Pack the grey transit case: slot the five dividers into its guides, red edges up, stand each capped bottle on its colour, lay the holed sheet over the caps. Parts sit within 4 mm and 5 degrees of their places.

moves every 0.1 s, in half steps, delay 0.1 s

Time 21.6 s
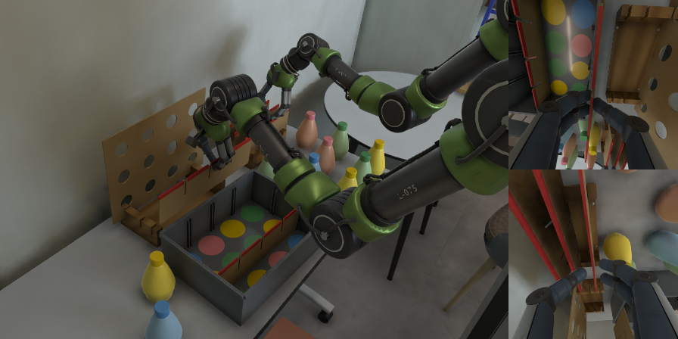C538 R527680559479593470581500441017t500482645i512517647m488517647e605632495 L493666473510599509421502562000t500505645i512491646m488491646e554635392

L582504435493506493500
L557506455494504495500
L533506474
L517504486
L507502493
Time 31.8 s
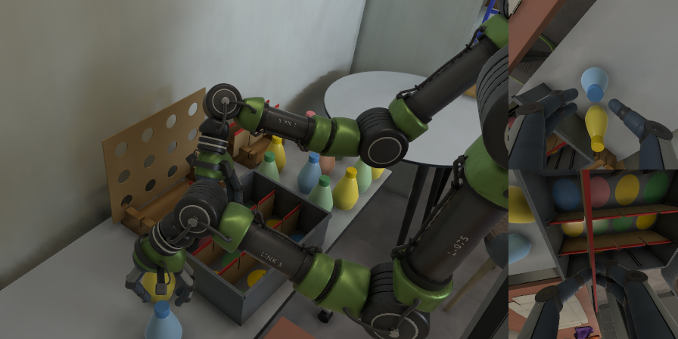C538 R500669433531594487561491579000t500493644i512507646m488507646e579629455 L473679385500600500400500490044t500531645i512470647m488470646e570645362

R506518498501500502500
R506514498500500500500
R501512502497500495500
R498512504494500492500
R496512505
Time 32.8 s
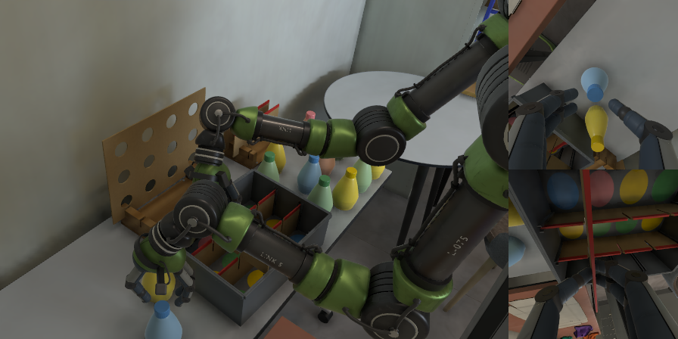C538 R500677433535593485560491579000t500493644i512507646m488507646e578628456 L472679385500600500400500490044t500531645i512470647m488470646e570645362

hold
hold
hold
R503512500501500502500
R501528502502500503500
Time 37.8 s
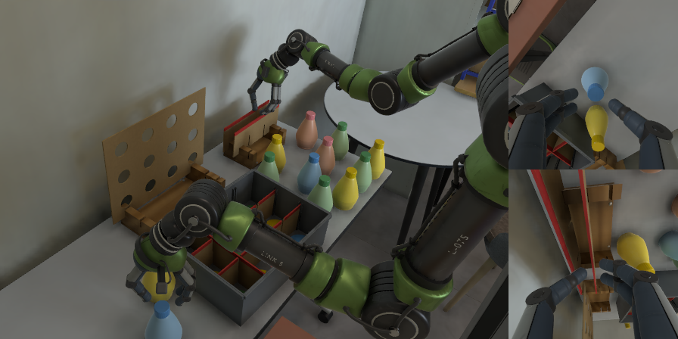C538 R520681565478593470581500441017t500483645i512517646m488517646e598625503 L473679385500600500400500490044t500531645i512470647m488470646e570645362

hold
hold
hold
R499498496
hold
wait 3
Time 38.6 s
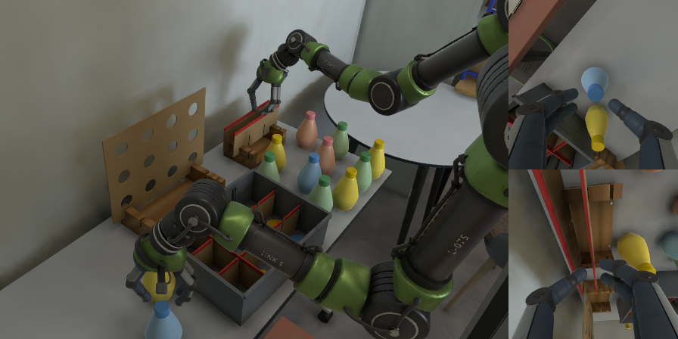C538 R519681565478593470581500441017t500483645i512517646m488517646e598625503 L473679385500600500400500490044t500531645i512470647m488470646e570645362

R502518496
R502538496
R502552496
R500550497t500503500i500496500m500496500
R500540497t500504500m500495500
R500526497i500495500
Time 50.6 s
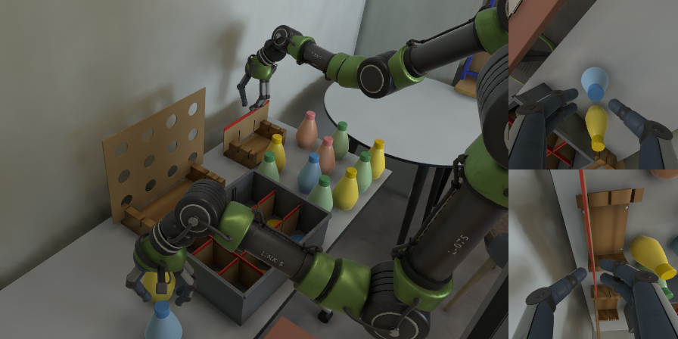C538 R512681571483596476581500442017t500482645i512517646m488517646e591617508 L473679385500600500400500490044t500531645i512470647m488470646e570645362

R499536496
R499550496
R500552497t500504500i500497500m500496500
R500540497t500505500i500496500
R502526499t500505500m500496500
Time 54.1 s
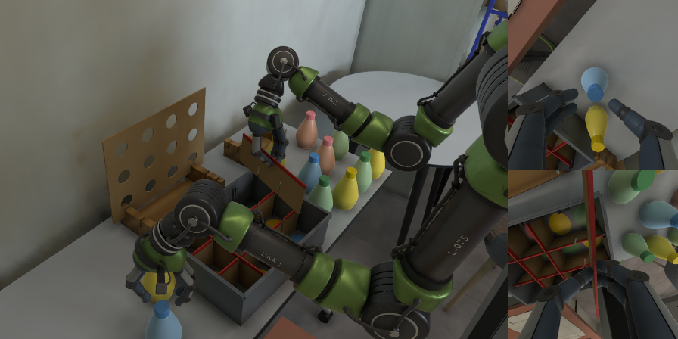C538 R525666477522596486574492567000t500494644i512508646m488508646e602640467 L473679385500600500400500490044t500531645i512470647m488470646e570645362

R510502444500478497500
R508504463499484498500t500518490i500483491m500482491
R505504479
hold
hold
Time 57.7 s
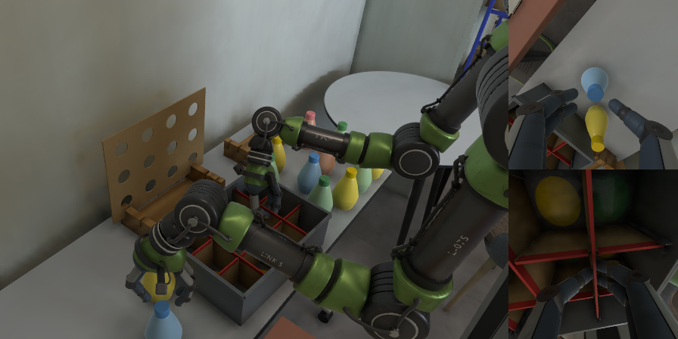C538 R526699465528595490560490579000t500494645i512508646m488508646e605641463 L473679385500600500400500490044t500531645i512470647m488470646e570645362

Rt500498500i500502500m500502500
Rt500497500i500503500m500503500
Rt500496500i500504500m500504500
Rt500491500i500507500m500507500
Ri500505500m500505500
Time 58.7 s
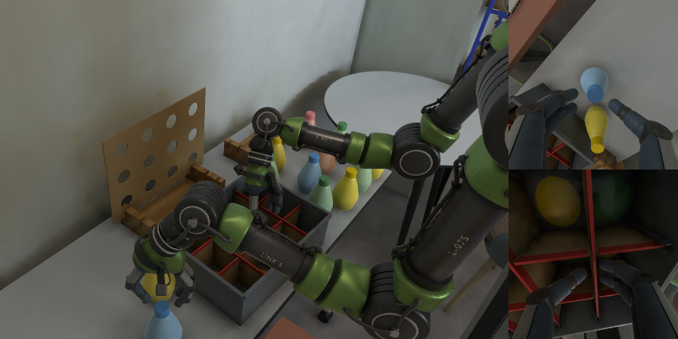C538 R526698465528596491561490579017t500482645i512516646m488517647e605641463 L472681385500600500401500490044t500531645i512470647m488470646e570645362

R531404544505516507500 L503552500t500496500i500504500m500504500
R550406570507524510500 L503542500t500488500i500512500m500512500
R566418593509532513500t500495500i500505500m500505500 L503530500501500502500i500512500
R577444610512538514500t500487500i500513500m500513500 Lt500498500i500501500m500501500
R584464619512542514500 Lt500496499i500504499m500503499
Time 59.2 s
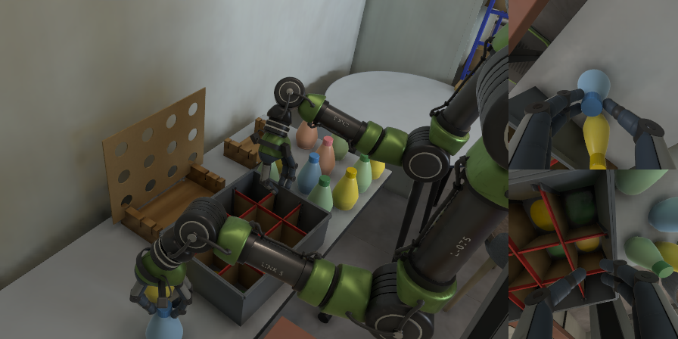C538 R533682477520597491572491569022t500479645i512519646m488519647e612643464 L472690385500600500401500489024t500521645i512480647m488480647e572645361

R586480623513544515500i500509500 Lt500491497i500507498m500507498
R588490624513544515500 L500496500t500486495i500511496m500511497
R588496624513544515500 L502478499i500510497
R584498622513542515500 L500452500t500489496
R576500608512538514500 L502416503
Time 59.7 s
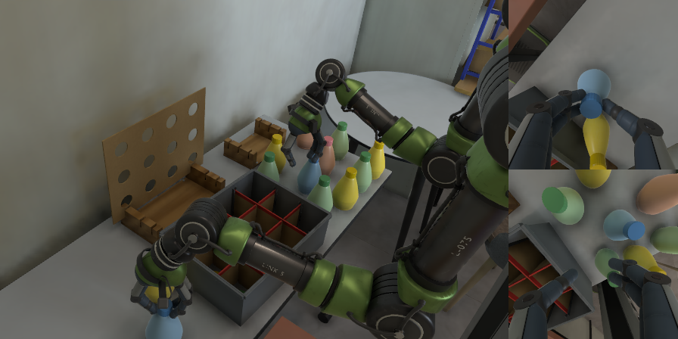C538 R549678502508600494590496544043t500469645i512530646m488530647e626645462 L472689385500600500401500489021t500519644i512481646m488480646e572645361

R564504592511532512500 L502386510m500510497
R547506567509524509500 L506368525
R532508546506516505500 L507364544
R517506525 L510376574
R508504511503504500500 L513396598499498498500
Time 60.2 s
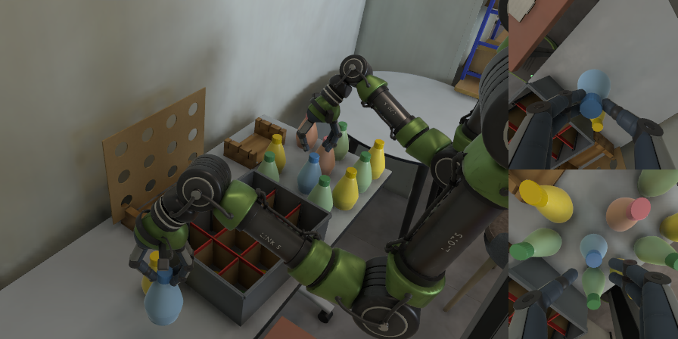C538 R560679517500600499596500526043t500469645i512530646m488530647e631646459 L473666390499600500401499489021t500519644i512481646m488480646e567644363

R505502504 L518426622
L520452635
L521474644500498500500
L522486646
L520494643
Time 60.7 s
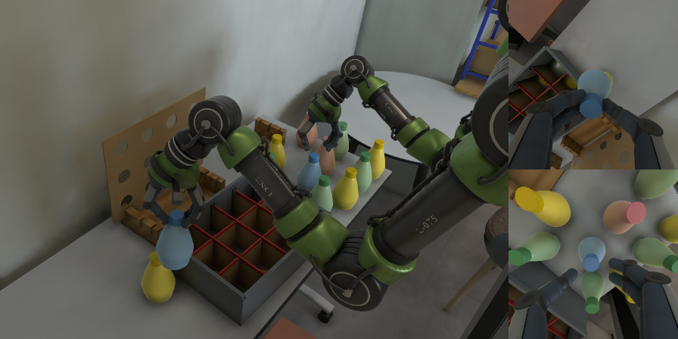C538 R560680518500600500597500526043t500469645i512530646m488530647e631646459 L476654414499600499401499488021t500519644i512481646m488480646e557641374

L519496631502498499500
L515498604
L511498575
L507498541
L505498518
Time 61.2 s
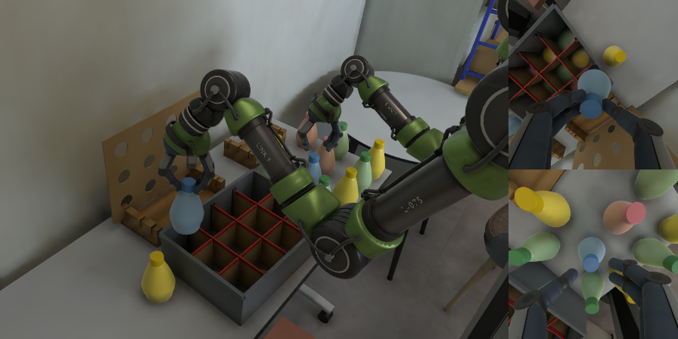C538 R560680518500600500597500526043t500469645i512530646m488530647e631646459 L478654437500600499401500487021t500519644i512481646m488480646e553637386

hold
hold
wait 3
R500498497 L500500497
R499498496 L499500496
hold
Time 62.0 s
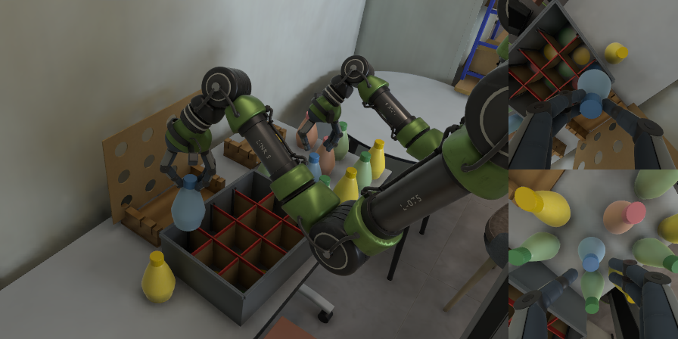C538 R560680518500600500597500526043t500469645i512530646m488530647e631646459 L479654438500600500401500487021t500519644i512481646m488480646e552636387

hold
hold
hold
R502518499 L495522496504500495500
R500536497 L488546494506500491500
R500550497 L488574494506498491500
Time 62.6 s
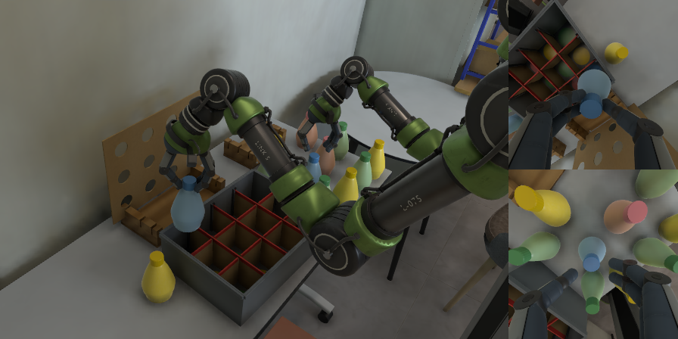C538 R560681518500600500597500526043t500469645i512530646m488530647e631646459 L478655438501600500401501487021t500519644i512481646m488480646e552636387

R500552497t500504500i500496500m500496500 L492588496
R500542497t500511500i500488500m500488500 L498602497
R503528498t500511500m500488500 L500608497
R502514499t500505500i500496500m500496500 L503604498
R502506499t500504499i500497499m500496499 L503594498
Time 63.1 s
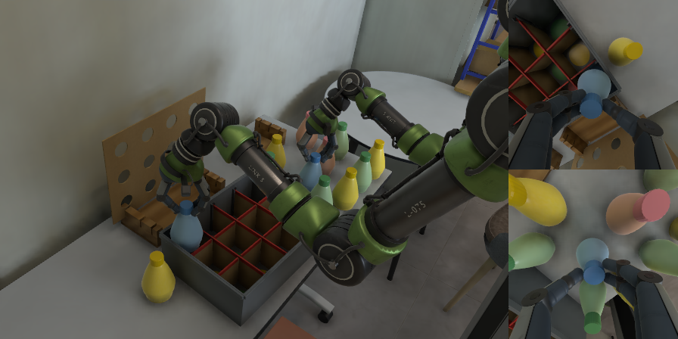C538 R560689518500600500597500526024t500479645i512520647m488520647e633646457 L477674438505600502401505486021t500519644i512481646m488480646e554638383

Rt500508497i500494498m500494498 L503578498
Rt500512496i500490497m500490497 L502560499
L502540499
L502526499t500492498i500507498m500508498
Rt500509497i500492498m500493498 L502516499t500497499i500502499m500503499
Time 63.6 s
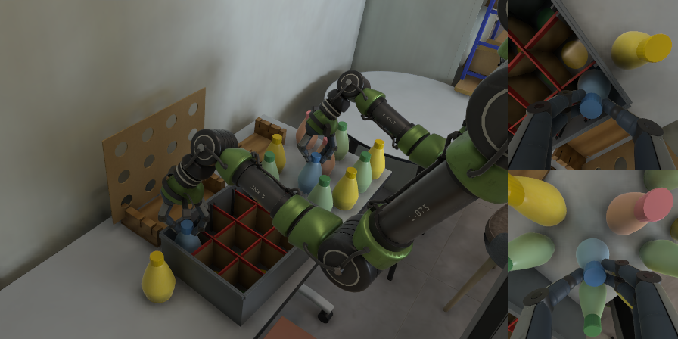C538 R560690518500600500597500526021t500481644i512519646m488518646e633646457 L477688438505600502401505486021t500519644i512481646m488480646e556639381

Rt500507498i500494498m500494498 Lt500501500i500499500m500499500
Lt500502500i500498500m500498500
Lt500503500i500497500m500497500
Lt500504500i500496500m500496500
Lt500508500i500491500m500492500
hold
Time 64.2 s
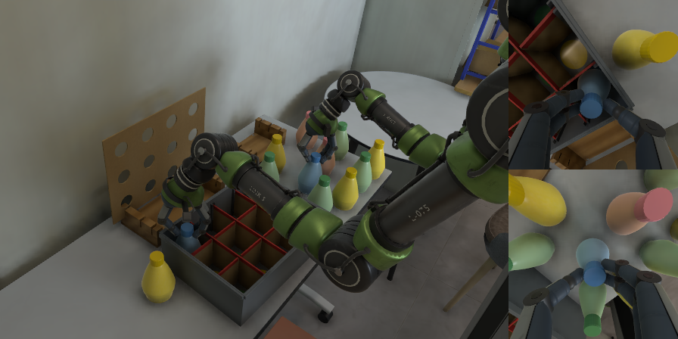C538 R560690518500600500597500526021t500480645i512520646m488518646e633646457 L477689438504600502401505486028t500523645i512478646m488477646e556639381

Lt500506500
R502496499 L500496497
R502478499 L499480496
R502454499 L495460486
R502416499 L481440462498500501500
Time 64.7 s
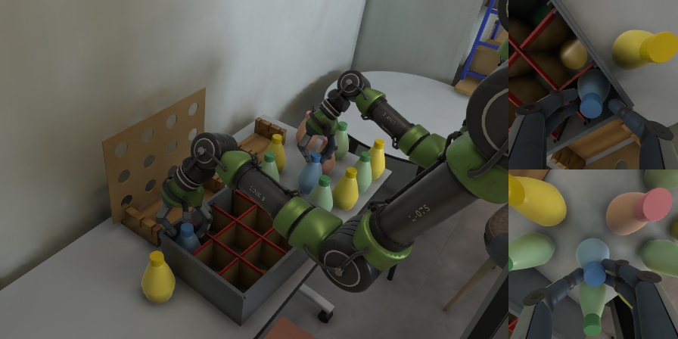C538 R560689518500600500597500526021t500480645i512520646m488518646e633646457 L477689438504600502401505486043t500531645i512470646m488470646e556639381

R500386497 L467436435498500504500
R500364486500498500500 L456450416496498505500
R496360471500494500500 L452470411496498505500
R492372440499486498500t500508497i500493498 L454488417496498505500
R485394410499480498500t500510497i500492498m500492498 L460498430
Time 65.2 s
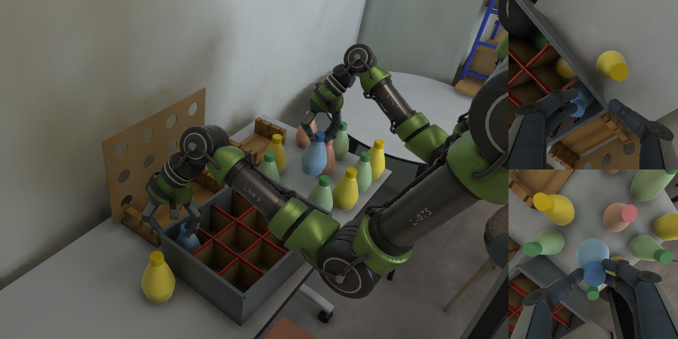C538 R560668517499600500596500526021t500480645i512520646m488518646e630646461 L471679426502600501401503486044t500531645i512470646m488470646e555640378

R480426382499472498500t500511496i500491497m500491497 L473504448498500504500
R479456363500468500500 L483506465
R478480354498466501500i500490497 L493504480500500503500
R477492350498466501500
R477498350497466500500
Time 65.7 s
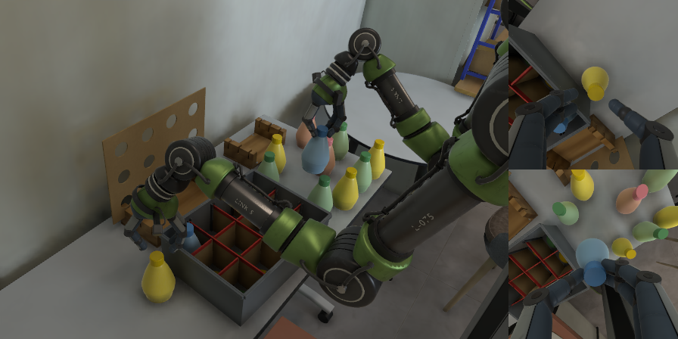C538 R556654495500600501590500543021t500481644i512519646m488518646e630646459 L465679416500600500401500485044t500531645i512470646m488470646e555640375

R476500355498466501500 L502500499
R479500370498470501500
R482500388498474501500
R487500416498480501500
R493500441498486501500
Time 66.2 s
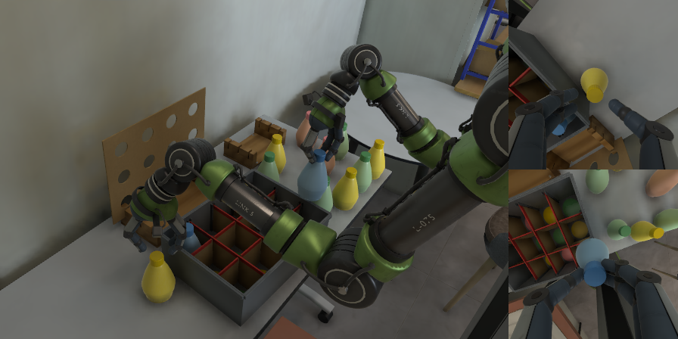C538 R551654468500600501579500562020t500481644i512519646m488518646e633646456 L465680416500600500401500485044t500531645i512470646m488470646e555640375

R497500468t500509498i500492498m500493498
Rt500507498i500493498m500494498
R501500494
hold
hold
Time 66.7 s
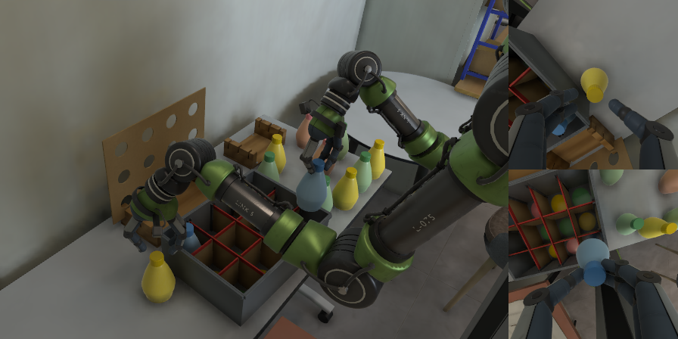C538 R550654460500600500575500566021t500481645i512519646m488518646e633646456 L465680416500600500401500485044t500531645i512470646m488470646e555640375

R498522494502500496500 L500518500
R493546490503500493500 L500536500
R493572490 L500550500
R495588493 L500552500t500497500i500504500m500504500
R499602496502500499500 L503542500t500489500i500512500m500511500
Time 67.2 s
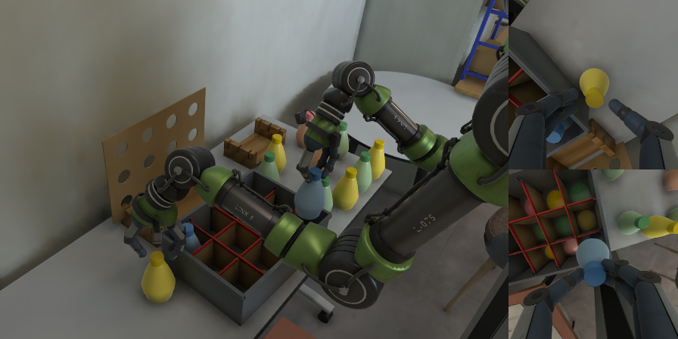C538 R549661459503600501575497566021t500481645i512519646m488518646e635646455 L464685416500600500401500485044t500531645i512470646m488470646e555640374

R502608499 L503528500m500511500
R503606500t500509497i500492498m500493498 L503514500t500490500i500510500m500510500
R503596500t500510496i500491497m500492497 Lt500498500i500502500m500502500
R503578500t500511496i500490497m500491497 Lt500494498i500505498m500505498
R502560499 L502502499t500489496i500508497m500508497
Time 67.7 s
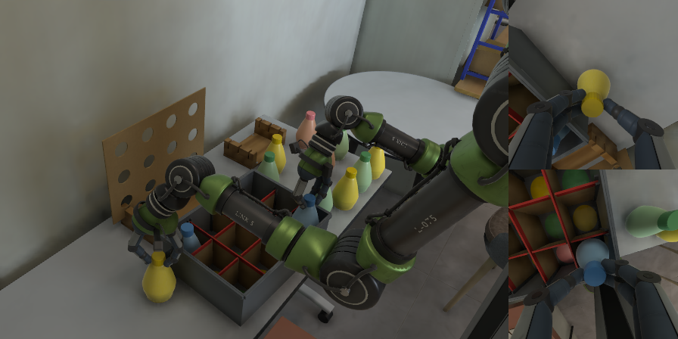C538 R549681459503600502575497566021t500481644i512519646m488518646e642646454 L464690416500600500401500485023t500521645i512481647m488481647e556640374

R502540499t500508498i500492498m500492498 Lt500489496
R502526499t500505499i500495499m500495499 Lt500488496i500509497m500509497
R502516499t500502500i500498500m500498500 Lt500489496
Rt500500499i500501500m500501500
Rt500499500i500502500m500502500
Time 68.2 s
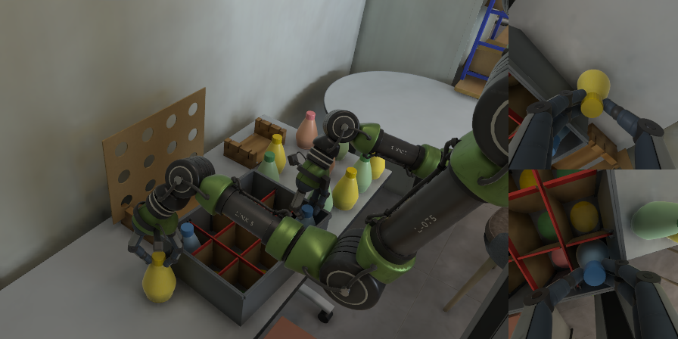C538 R549689459503600502575497566022t500480645i512520647m488518647e644645454 L464690416500600500401500485021t500520644i512482646m488482646e556641374

Rt500497499i500503499m500503499
Rt500496500i500504500m500504500
Rt500491500i500508500m500510500
hold
Rm500506500
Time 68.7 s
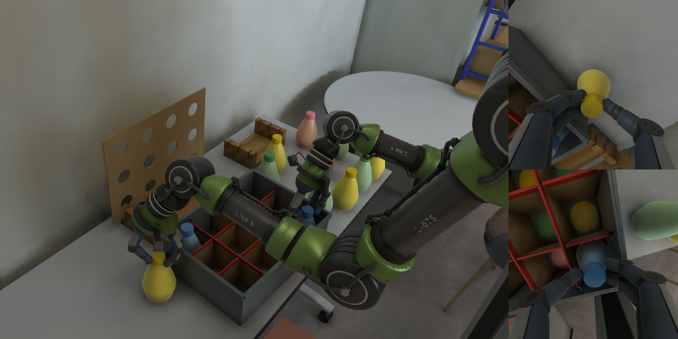C538 R549689459503600502575497566036t500473645i512526646m488526647e644645454 L464690416500600500401500485021t500520644i512482646m488482646e556641374

R503496500t500498501 L502496499
R503480505t500499501 L502480499
R508460514501504502500 L502456499
R522442541500510503500 L503418500
R538438571500516503500 L507386500
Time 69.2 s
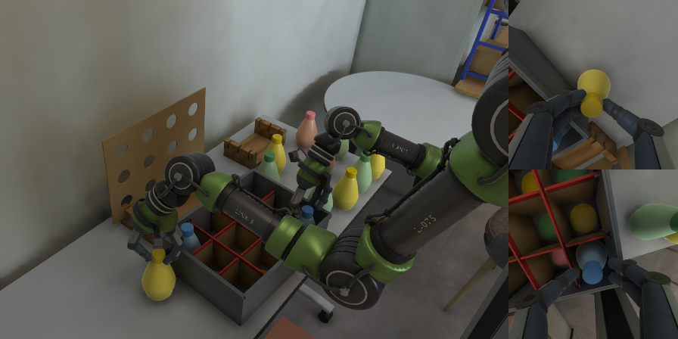C538 R549686460502600502576497565043t500469646i512530646m488530647e644645453 L464686416500600500401500485021t500520644i512482646m488482646e556641374

R550452599500522503500 L517366503
R558472613500524503500 L532360507
R558488613498524501500 L555370515
R555496606498522501500 L579388522
R546500590500520500500 L604422530500502500500
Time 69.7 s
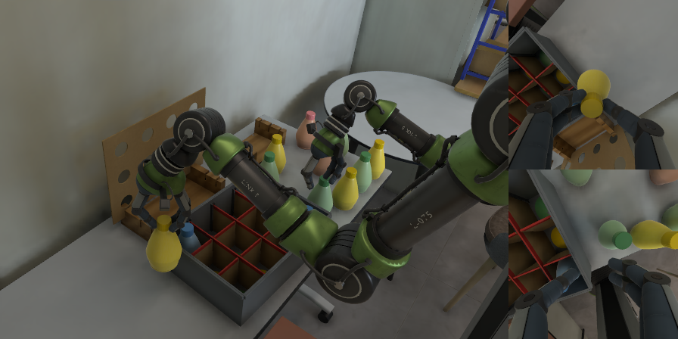C538 R559678480501600500584500554043t500469646i512530646m488530647e646645449 L470661418499600500401499485021t500520644i512482646m488482646e554640376

R536502572501516502500 L616456533
R527506549501512502500 L612480531
R517506532 L596492525
R510506518 L573498517500502497500
R505504507502502499500 L550500511
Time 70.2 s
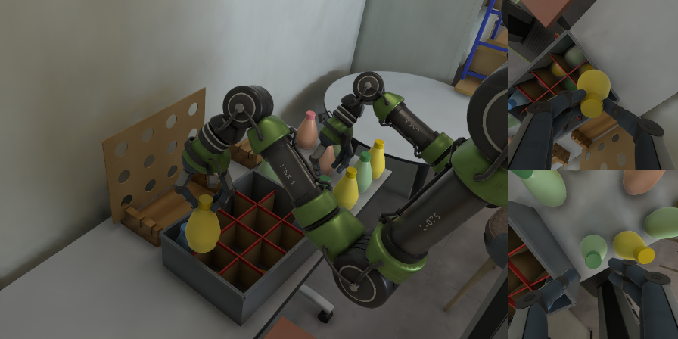C538 R565679492499600500589501546043t500469646i512530646m488530647e645645447 L490654424499600500401499486021t500520644i512482646m488482646e562642376

L529500506
R502500499
R502498499
hold
hold
R502518499 L495522496502500496500
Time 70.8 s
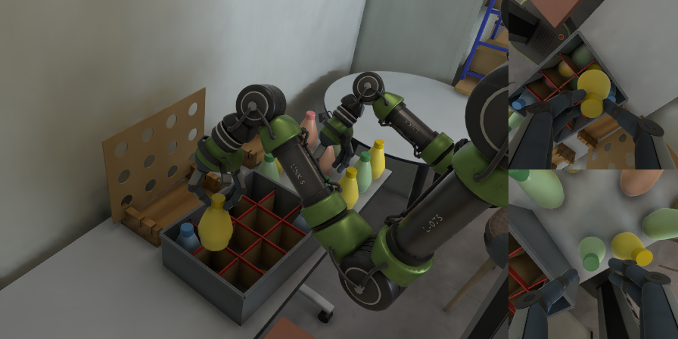C538 R565680493500600500589500545043t500469646i512530646m488530647e645645446 L495654425500600500401500487021t500520644i512482646m488482646e565643375

R500538497 L489546495503500493500
R500552497 L489574495503500493500
R500552497t500505500i500496500m500496500 L493590497
R502540499t500513500i500488500m500488500 L499602498
R502528499m500488500 L502606499
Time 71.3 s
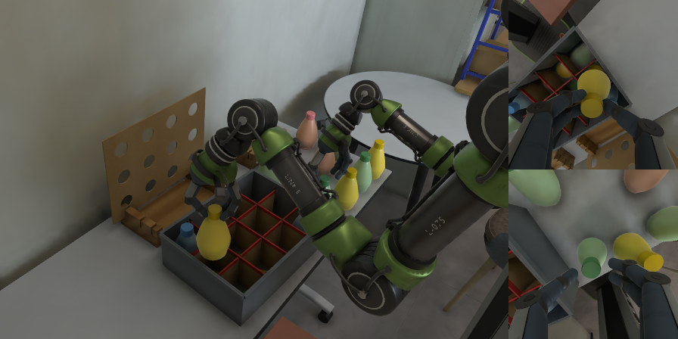C538 R565686493500600500589500545042t500470646i512529646m488529647e646645446 L493663425503600501401503487021t500520644i512482646m488482646e566643373

R502516499t500502499i500499500m500499500 L503604498
Rt500506498i500496499m500496499 L502596499
Rt500511496i500493498m500493498 L502578499
Rt500514495i500489497m500489497 L502560499
L502540499
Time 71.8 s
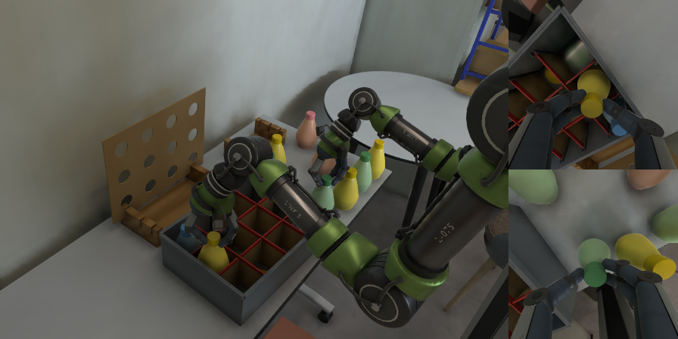C538 R565690493500600500589500545022t500481645i512520646m488520646e646645445 L493683425504600501401504487021t500520644i512482646m488482646e571645369

Rt500511496 L502526499t500492498i500507498m500507498
L502516499t500497499i500502499m500502499
Lt500501500i500499500m500499500
L502504499t500502500i500498500m500498500
Lt500503500i500497500m500497500
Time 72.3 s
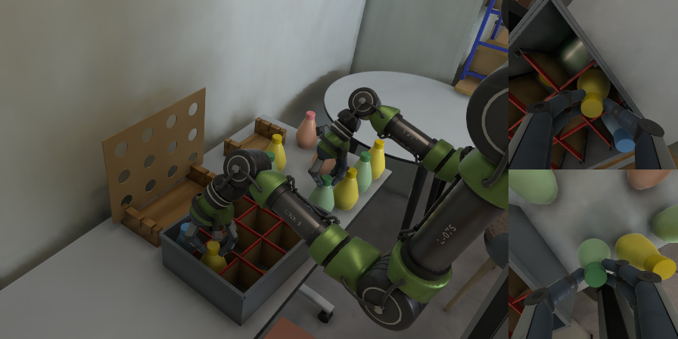C538 R565690493500600500589500545021t500482644i512520646m488520646e646645445 L493689425503600501401503487023t500521645i512481646m488481646e571645368

Lt500504500i500496500m500496500
Lt500508500i500491500m500491500
hold
Lt500505500i500494500
R502496499 L502494499t500502501
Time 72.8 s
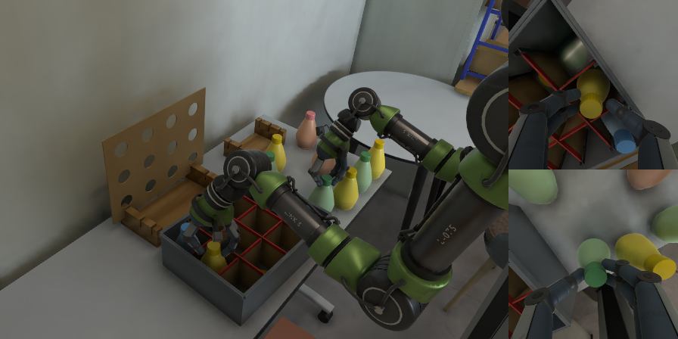C538 R565690493500600500589500545021t500482644i512520646m488520646e646645445 L493689425503600501401503487038t500528645i512473646m488473646e572645368

R502478499 L499478496t500501501
R502454499 L494458487
R500416497 L475438464501502502500
R498386494 L453432437500504503500
R491366484500498500500 L433440412500508503500
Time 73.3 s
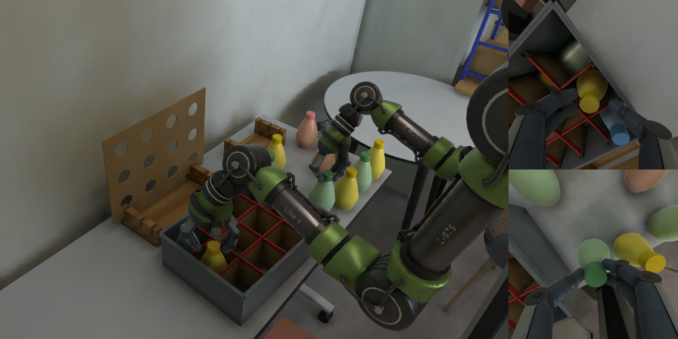C538 R565684493500600500589500545021t500482644i512520646m488520646e646645446 L492684423503600502401503487043t500531646i512470646m488470646e571645368

R482360471499494498500 L421458394500508503500t500505500i500495500m500496500
R467368450499490498500 L413472387500510503500t500508500i500492501m500492501
R454384427499486498500 L412482386498510504500
R440410405500482500500 L420486393498508504500i500495500m500495500
R430434390498478501500 L428488404498508504500t500502500
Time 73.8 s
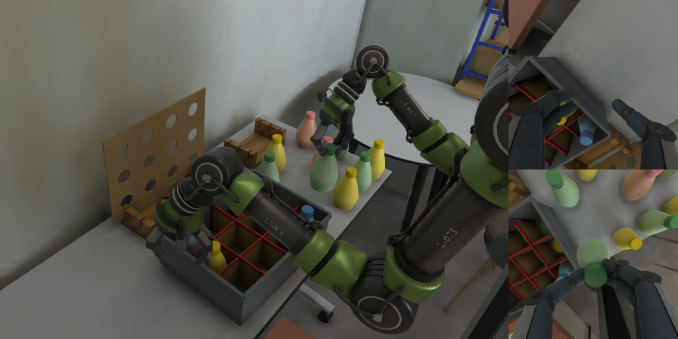C538 R560659486500600500587500549021t500482644i512520646m488520646e638646453 L477676404502600501400502493056t500537646i512464647m488464647e567644366

R423460380498476501500 L441490419
R420478376498474501500 L452490436500506503500
R419490374498474501500 L468492454
R417496372498474501500 L478494469498502501500
R417498372498474501500
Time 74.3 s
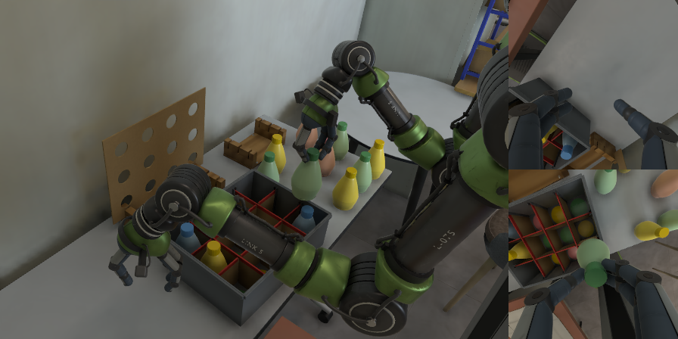C538 R545650463500600501578500563021t500482644i512520646m488520646e626646458 L465674389500600501400500497060t500539646i512462647m488462646e561643364

R417498372498474501500 L496498491
R416500373498476501500
R416500373498476501500
R416500373498474501500
R417500375498474501500
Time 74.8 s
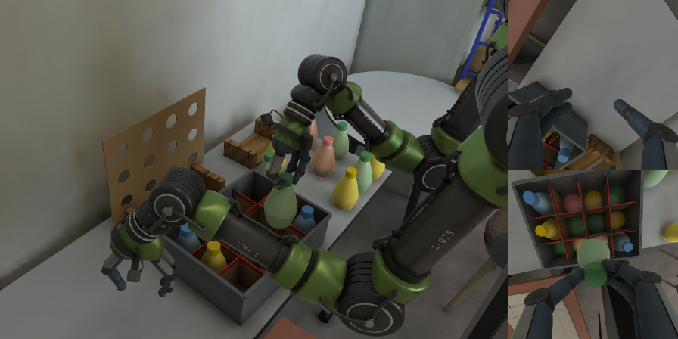C538 R528650438500600500566499575021t500482644i512520646m488520646e611643454 L463674386500600500400500497060t500539646i512462647m488462646e560643364

R420504380498476501500
R428508391498478501500
R447516418498484501500
R466522445498488501500
R484520474
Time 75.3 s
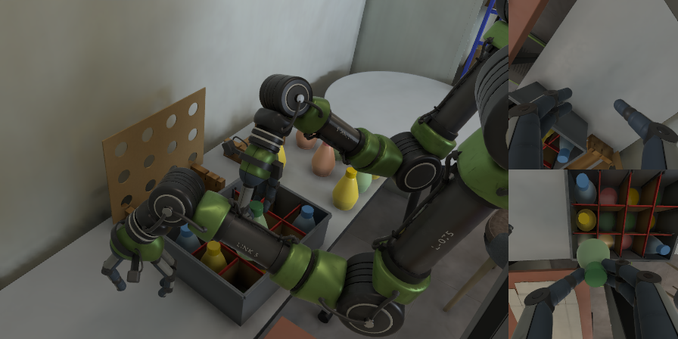C538 R513651416501600500553499584021t500482644i512520646m488520646e595637447 L463674386500600500400500497060t500539646i512462647m488462646e560643364

R495512489
hold
hold
hold
hold
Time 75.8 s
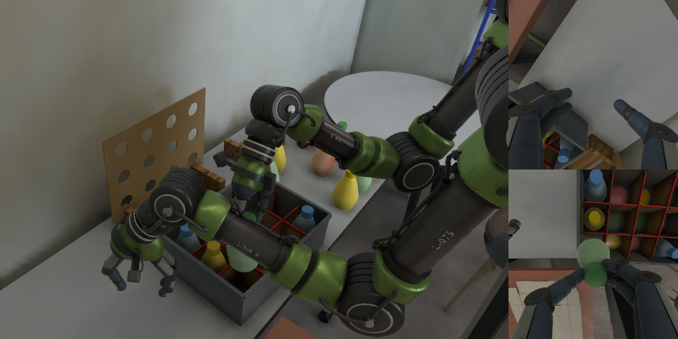C538 R510654412501600500551500586021t500482644i512520646m488520646e594637446 L463674386500600500400500497060t500539646i512462647m488462646e560643364

hold
R505498504 L502496503
L503496505
hold
hold
hold
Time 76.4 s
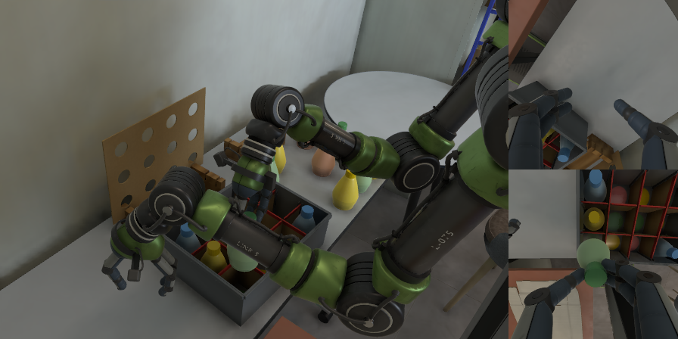C538 R510654412500600500551500586021t500482644i512520646m488520646e594637446 L463674387500600500400500497060t500539646i512462647m488462646e560643364

hold
R499522496503500498500
R496546491505500497500
R496572491505500497500
R499588496
R502602499
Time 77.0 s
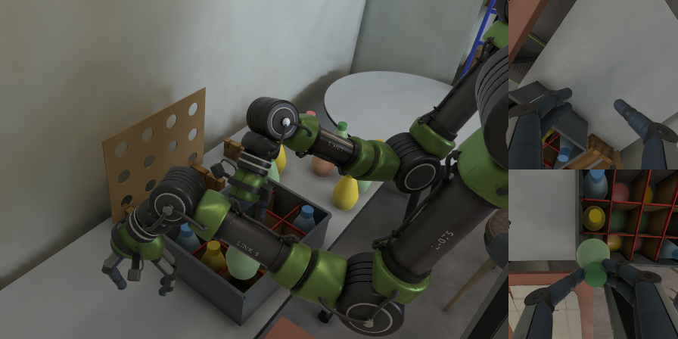C538 R510661411502600502551497586021t500482644i512520646m488520646e595637445 L463674387500600500400500497060t500539646i512462647m488462646e560643364

R503608500
R503604500
R504596502t500510497i500489497m500490497
R503576500
R503560500
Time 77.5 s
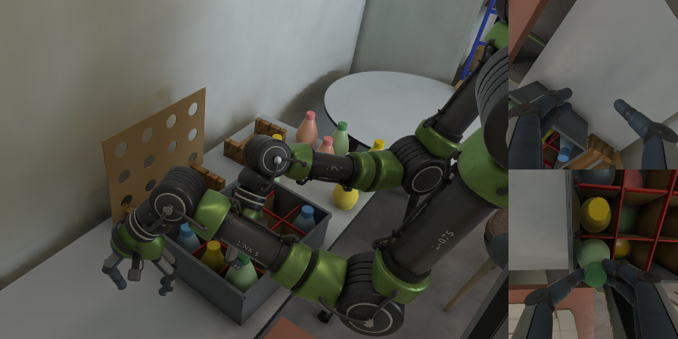C538 R510682411503600502551497586021t500482645i512520646m488519646e599639446 L463674387500600500400500497060t500539646i512462647m488462646e560643364

R503540500
R503526500t500508498i500493498m500493498
R503514500t500503499i500498499m500498499
R501508502t500499500i500501500m500501500
Rt500498500i500502500m500502500
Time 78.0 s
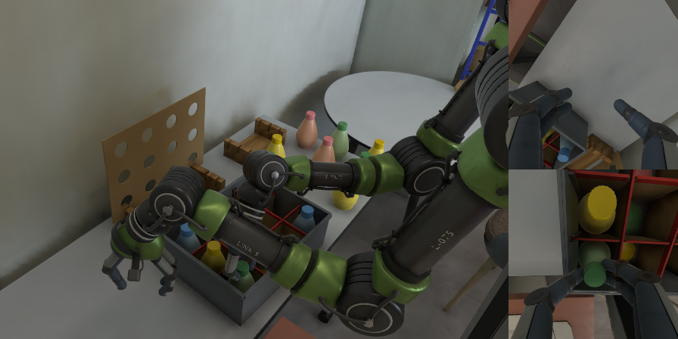C538 R510689411502600502551497586022t500481645i512520646m488520646e601640447 L463674387500600500400500497060t500539646i512462647m488462646e560643364

Rt500497500i500503500m500503500
R503500500t500496500i500504500m500504500
Rt500491500i500509500m500509500
Rt500492500i500507500
hold
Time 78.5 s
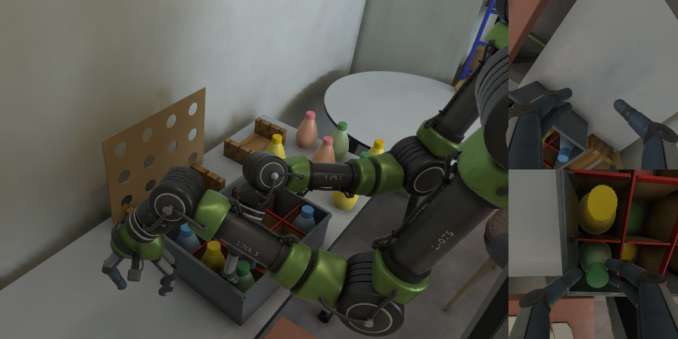C538 R509689411502600502551497586036t500473645i512527647m488527646e601640447 L463674387500600500400500497060t500539646i512462647m488462646e560643364

R503496500m500502500
R504480502t500498500
R505460507
R509442537500504500500
R514434576500508500500
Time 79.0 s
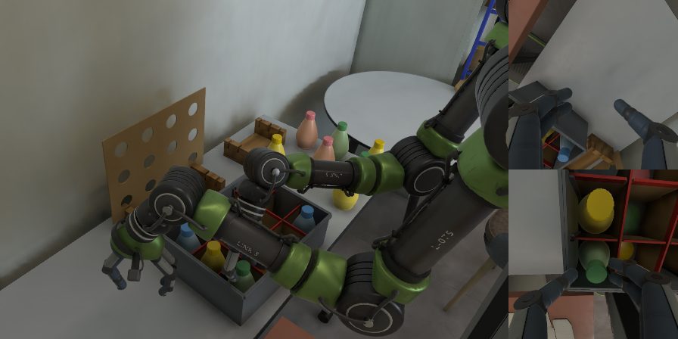C538 R510686411502600502551497586044t500469645i512530647m488530646e601640447 L463674387500600500400500497060t500539646i512462647m488462646e560643364

R524448620500514500500
R529468653498518501500
R533488672498520501500
R533496679501520502500
R535498681501520502500
